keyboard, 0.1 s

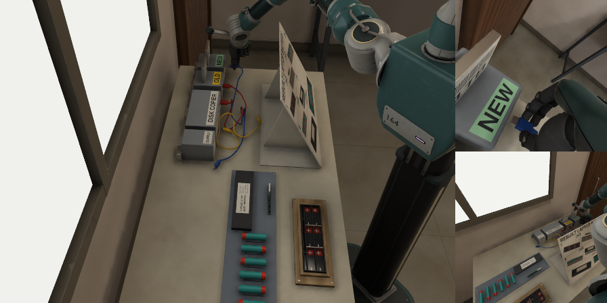R 33 958 1412, -2 100 -10, 10 10 99, 12, tips 15 34 124, 23 60 125, 6 61 125, -10 42 56, -22 42 51. Base. Camera 1012, 0 71 70, 100 -1 0

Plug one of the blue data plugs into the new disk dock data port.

> s1 x12 ring 0 1 -1
